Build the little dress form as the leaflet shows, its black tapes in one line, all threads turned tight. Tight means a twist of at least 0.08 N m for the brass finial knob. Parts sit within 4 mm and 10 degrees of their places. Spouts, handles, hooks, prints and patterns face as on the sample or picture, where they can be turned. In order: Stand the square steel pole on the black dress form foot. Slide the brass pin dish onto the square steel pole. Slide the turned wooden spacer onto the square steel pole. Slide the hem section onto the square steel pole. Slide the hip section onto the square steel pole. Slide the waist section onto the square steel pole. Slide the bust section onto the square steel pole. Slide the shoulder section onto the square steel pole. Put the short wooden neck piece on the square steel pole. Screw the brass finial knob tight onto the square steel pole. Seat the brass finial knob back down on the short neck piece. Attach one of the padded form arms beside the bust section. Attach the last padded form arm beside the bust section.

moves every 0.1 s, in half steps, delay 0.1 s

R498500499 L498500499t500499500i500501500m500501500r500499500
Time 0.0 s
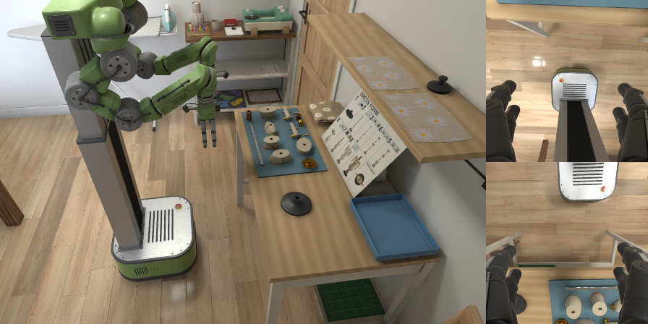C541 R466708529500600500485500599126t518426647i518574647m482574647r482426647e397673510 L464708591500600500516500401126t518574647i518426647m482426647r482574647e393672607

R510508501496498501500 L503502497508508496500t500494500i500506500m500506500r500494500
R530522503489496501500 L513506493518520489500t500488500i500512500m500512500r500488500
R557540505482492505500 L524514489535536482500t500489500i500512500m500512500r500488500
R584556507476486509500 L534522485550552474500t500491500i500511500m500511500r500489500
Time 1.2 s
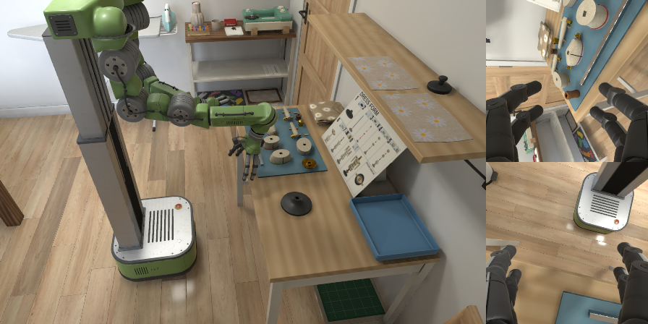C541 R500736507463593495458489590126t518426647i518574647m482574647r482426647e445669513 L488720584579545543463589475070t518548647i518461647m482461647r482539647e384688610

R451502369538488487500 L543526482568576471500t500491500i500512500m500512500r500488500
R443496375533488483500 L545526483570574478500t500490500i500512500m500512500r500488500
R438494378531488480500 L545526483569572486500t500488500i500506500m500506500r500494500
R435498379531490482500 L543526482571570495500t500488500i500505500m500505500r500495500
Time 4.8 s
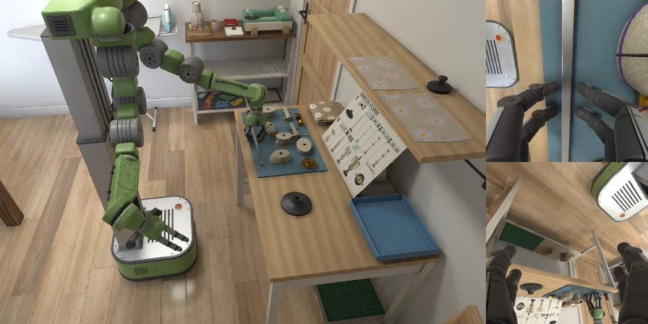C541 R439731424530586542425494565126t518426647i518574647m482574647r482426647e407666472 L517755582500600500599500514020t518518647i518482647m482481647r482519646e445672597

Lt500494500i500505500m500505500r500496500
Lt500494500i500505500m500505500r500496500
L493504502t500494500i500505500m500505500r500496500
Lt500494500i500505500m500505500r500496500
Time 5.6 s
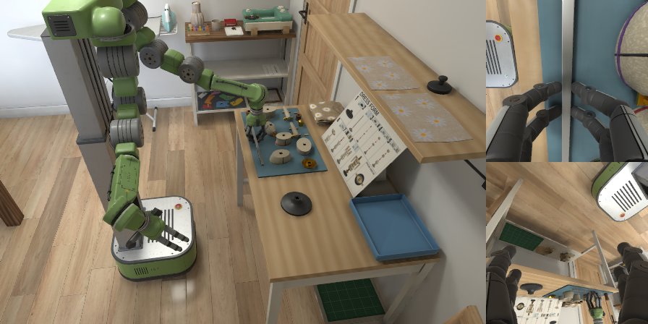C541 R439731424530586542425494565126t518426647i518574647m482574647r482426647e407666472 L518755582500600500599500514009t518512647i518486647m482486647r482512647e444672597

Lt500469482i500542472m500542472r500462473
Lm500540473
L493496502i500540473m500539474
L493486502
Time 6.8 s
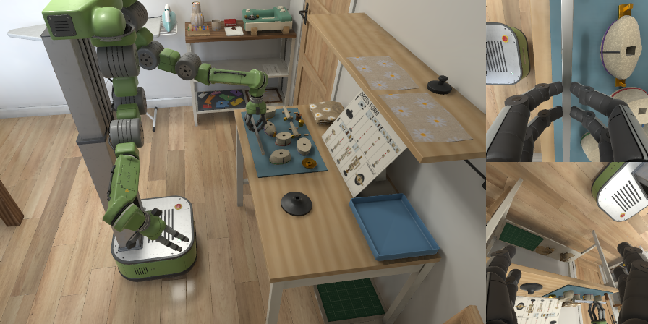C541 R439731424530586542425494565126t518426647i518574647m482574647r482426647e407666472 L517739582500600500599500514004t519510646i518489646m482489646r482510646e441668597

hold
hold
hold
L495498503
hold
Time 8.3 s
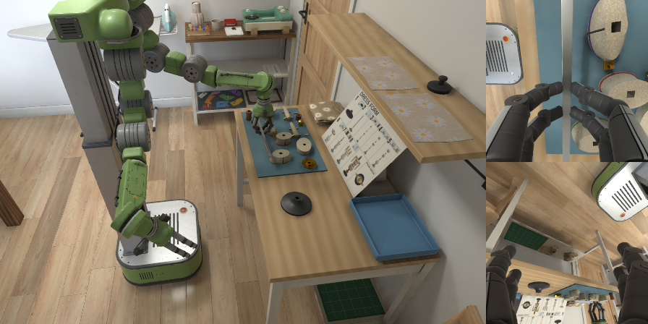C541 R449730415530586542425494566126t518426647i518574647m482574647r482426647e416666465 L527738573500600500599500514004t519510646i518489646m482489646r482510646e450668590

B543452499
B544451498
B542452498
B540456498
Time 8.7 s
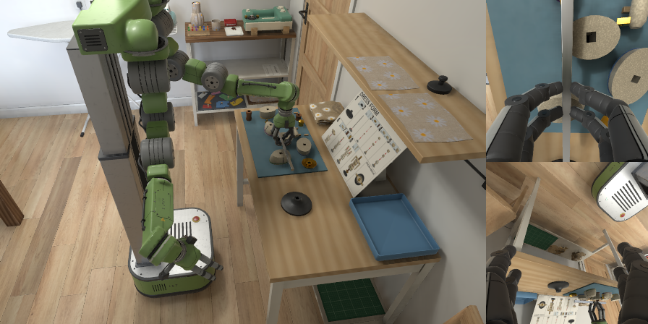C541 R471731396530586542425494566126t518426647i518574647m482574647r482426647e436666448 L549739554499600500599501514004t519510646i518489646m482489646r482510646e471668573

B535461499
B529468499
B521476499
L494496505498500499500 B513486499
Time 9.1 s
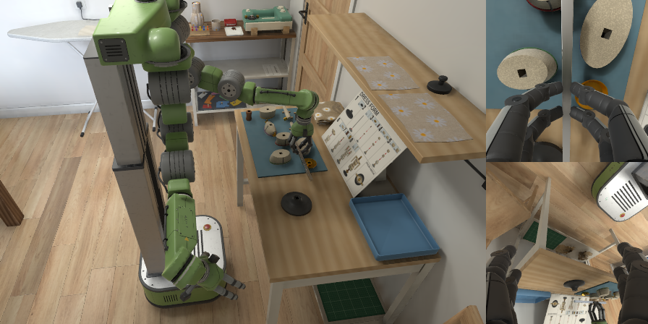C541 R486731383530586542425493566126t518426647i518574647m482574647r482426647e453666434 L566739540499600500599501513004t519510646i518489646m482489646r482510646e488668558

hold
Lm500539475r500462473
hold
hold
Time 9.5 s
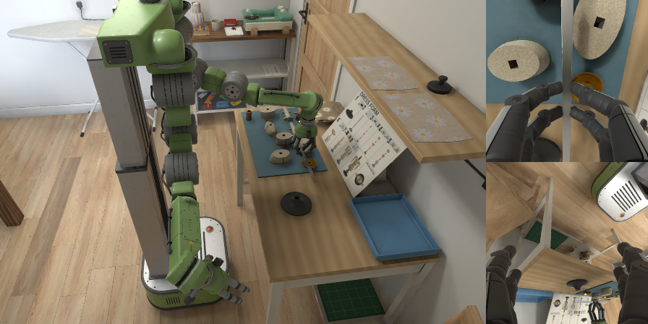C541 R488731381530586542426494566126t518426647i518574647m482574647r482426647e457666431 L567739539499600500599501513004t519510646i518489646m482489646r482510646e492668555

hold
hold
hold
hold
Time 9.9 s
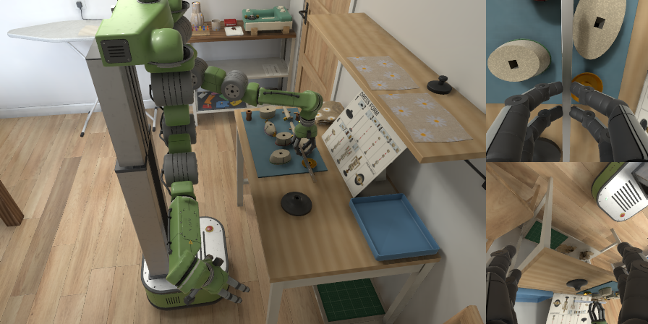C541 R488731381530586542425494566126t518426647i518574647m482574647r482426647e457666430 L568739538499600500599501513004t519510646i518489646m482489646r482510646e493668555

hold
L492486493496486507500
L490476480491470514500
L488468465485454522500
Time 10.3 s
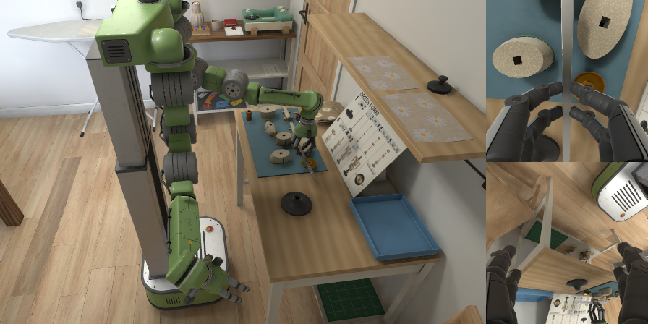C541 R488731381530586542426494566126t518426647i518574647m482574647r482426647e457666430 L567737537496600498598504520004t519510646i518489646m482489646r482510646e494667555

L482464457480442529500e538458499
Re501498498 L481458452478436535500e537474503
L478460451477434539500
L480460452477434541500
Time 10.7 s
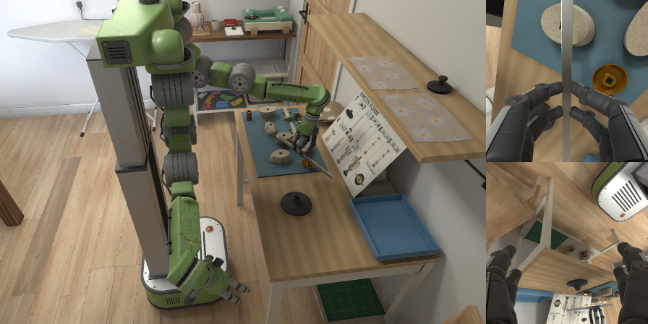C541 R488731381530586542425494566126t518426647i518574647m482574647r482426647e457666430 L563730527479596480578529555004t519510646i518489646m482489646r482510646e500660555

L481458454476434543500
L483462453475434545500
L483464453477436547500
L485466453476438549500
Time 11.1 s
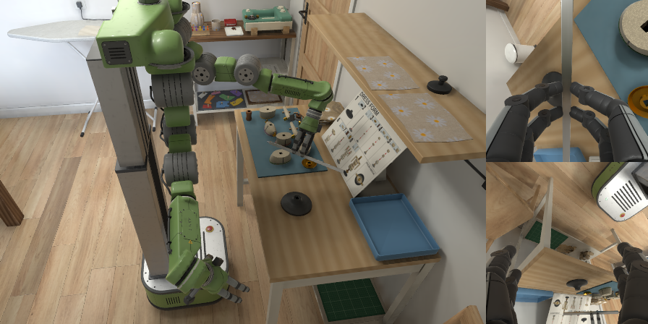C541 R488731381530586542426494566126t518426647i518574647m482574647r482426647e457666430 L560722516468582452532557575004t519510646i518489646m482489646r482510646e505652557

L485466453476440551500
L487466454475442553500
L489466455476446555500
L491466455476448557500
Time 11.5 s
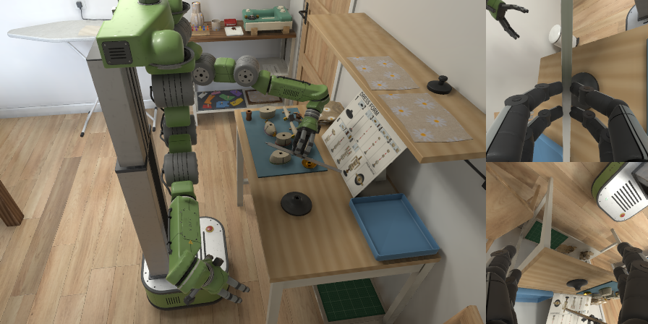C541 R488731381530586542426494566126t518426647i518574647m482574647r482426647e457666430 L557715505468559426476570567004t519510646i518489646m482489646r482510646e504654559

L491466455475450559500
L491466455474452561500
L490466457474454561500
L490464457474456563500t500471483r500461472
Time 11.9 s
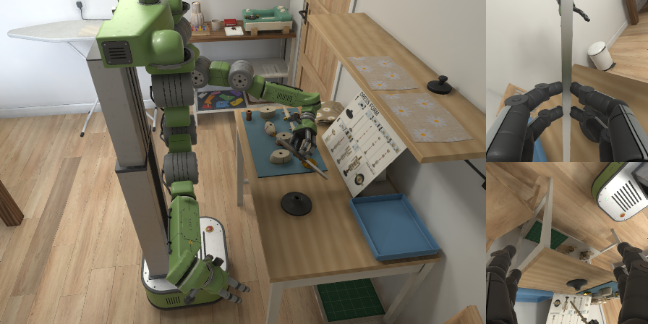C541 R488731381530586542426494566126t518426647i518574647m482574647r482426647e457666430 L557707495478533408428558538004t519510646i518489646m482489646r482510646e499660560

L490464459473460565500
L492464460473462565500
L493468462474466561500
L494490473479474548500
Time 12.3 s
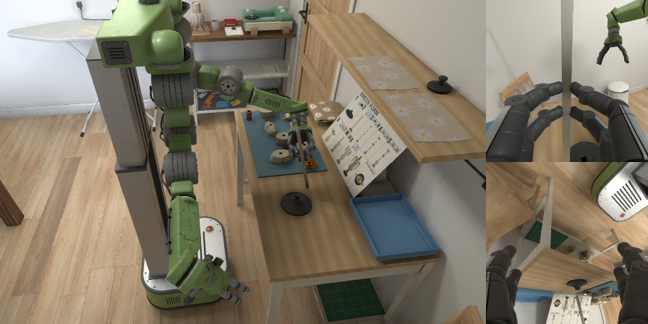C541 R488731381530586542425494566126t518426647i518574647m482574647r482426647e457666430 L556699485497509400402520505004t519510646i518489646m482489646r482510646e488665559

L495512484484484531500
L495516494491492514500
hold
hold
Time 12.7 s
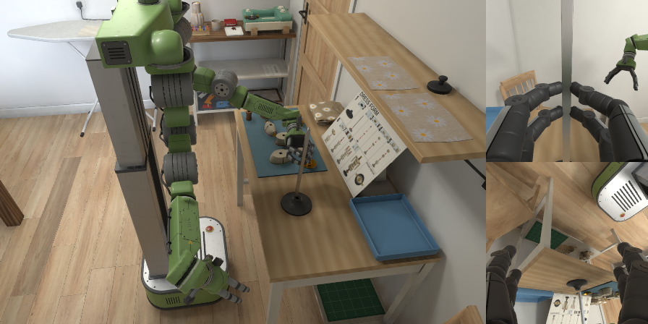C541 R488731381530586542426494566126t518426647i518574647m482574647r482426647e457666430 L556700482506500400400500494004t519510646i518489646m482489646r482510646e483668558

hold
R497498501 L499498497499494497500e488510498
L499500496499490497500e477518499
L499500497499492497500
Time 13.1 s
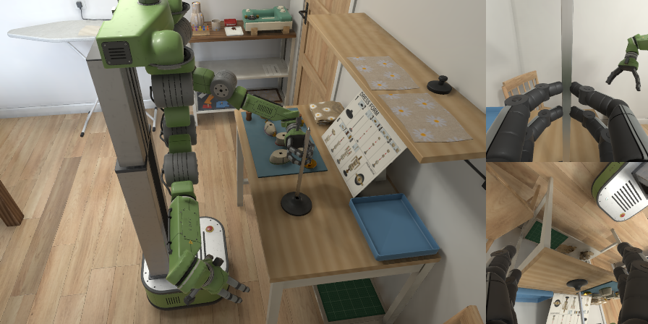C541 R488731381530586542426494566126t518426647i518574647m482574647r482426647e457666430 L556701481509500400400501491004t519510646i518489646m482489646r482510646e482669558

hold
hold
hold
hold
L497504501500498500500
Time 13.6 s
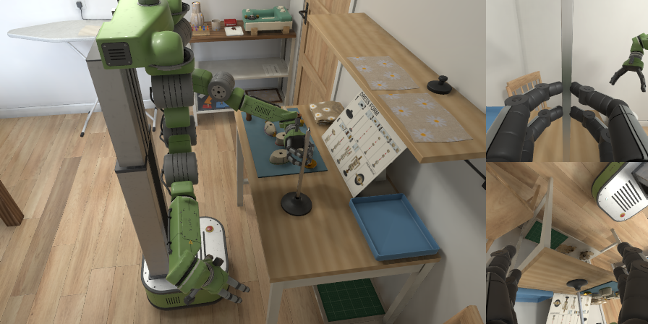C541 R488731381530586542426494566126t518426647i518574647m482574647r482426647e457666430 L556701481511499401401502489004t519510646i518489646m482489646r482510646e479671558

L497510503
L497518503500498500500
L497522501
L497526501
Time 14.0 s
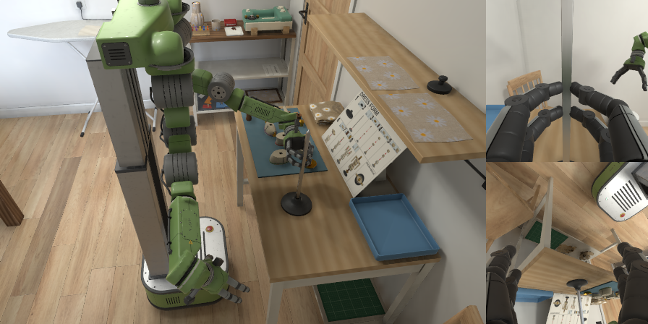C541 R488731381530586542426494566126t518426647i518574647m482574647r482426647e457666430 L556703481512499401401502488004t519510646i518489646m482489646r482510646e479672558

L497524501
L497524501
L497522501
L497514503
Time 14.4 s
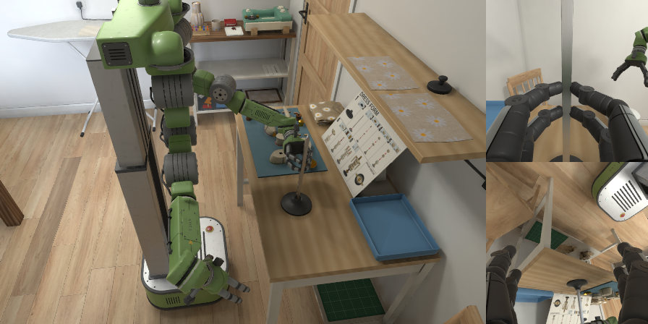C541 R488731381530586542426494566126t518426647i518574647m482574647r482426647e457666430 L556709481513499401401502487004t519510646i518489646m482489646r482510646e481674558

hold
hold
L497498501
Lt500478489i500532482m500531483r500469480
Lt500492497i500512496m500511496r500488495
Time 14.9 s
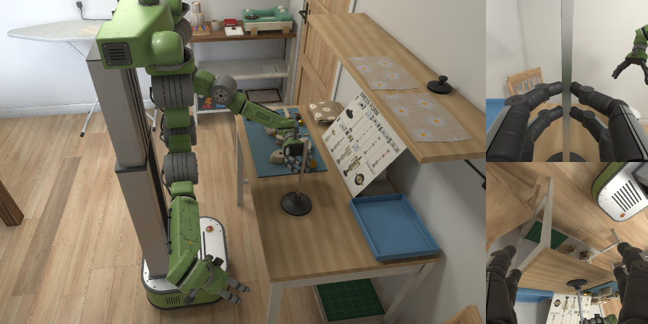C541 R488731381530586542426494566126t518426647i518574647m482574647r482426647e457666430 L556711481513499401401502487004t519510646i518489646m482489646r482510646e482674558

Lt500501500i500499500m500500501r500501500
Lt500501500m500499500
Lt500502499i500499499m500499499r500501499
Lt500502499i500499499m500498499r500501499
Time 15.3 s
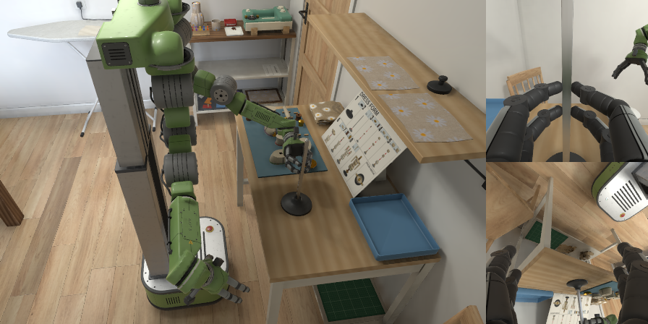C541 R488731381530586542426494566126t518426647i518574647m482574647r482426647e457666430 L556711481513500401401502487009t519512647i518486647m482487647r482513646e482674558

Lt500506500i500495500m500495500r500505500
Lt500511500i500488500m500488500r500513501
Lt500511500i500489500
Lt500507500i500493500m500493500r500508500
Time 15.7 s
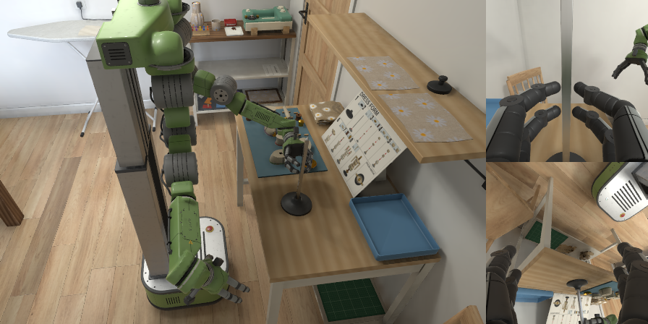C541 R488731381530586542426494566126t518426647i518574647m482574647r482426647e457666430 L556711481513500401401502487020t519518647i518482647m482482647r482517646e482674558

hold
hold
L498498506t500503500i500497500m500496500r500503500
L496500526t500505500i500495500m500494500r500505500e488512511
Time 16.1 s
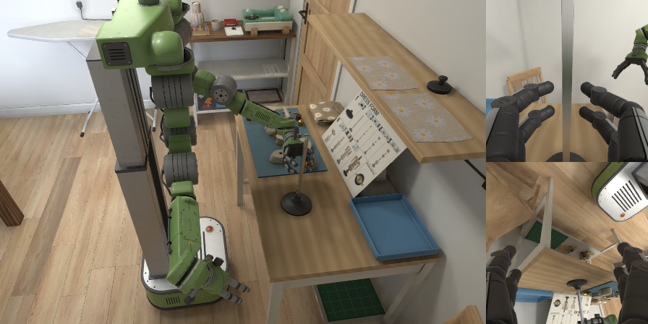C541 R488731381530586542426494566126t518426647i518574647m482574647r482426647e457666430 L556711481513499401401502487033t519525647i518475646m482476646r482525646e482674558

L493500550501500498500t500503500i500497500m500497500r500502500
L490500572504502493500t500506500i500493500m500493500r500506500
L491500581510506482500t500511500i500489500m500489500r500511500
L499508571522512463500t500516500i500484500m500484500r500516500
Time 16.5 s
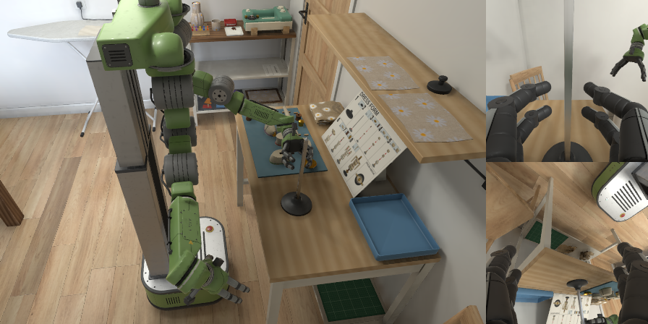C541 R488731381530586542426494566126t518426647i518574647m482574647r482426647e457667430 L555711490513501401401504487042t519529647i518471646m482471647r482529646e479676561

L508512555534518446500t500514500i500486500m500486500r500515500
L515514545539522437500
L515516540541524435500i500495500r500505500
L515516540541526437500m500498500
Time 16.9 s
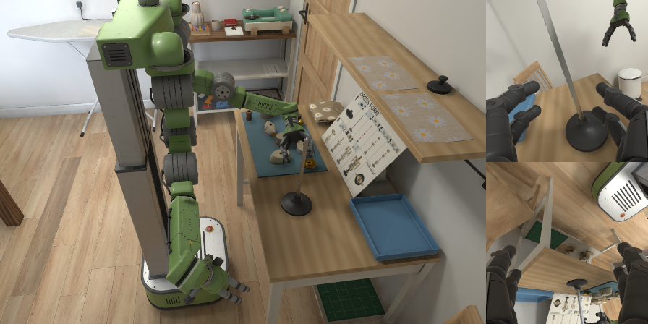C541 R488731381530586542426494566126t518426647i518574647m482574647r482426647e457667430 L557714503505518402408539503074t519546647i518455647m482455647r482545646e481675566

L514516542541526437500
L514516542541528437500
L516516543541528437500
L516516543540530439500
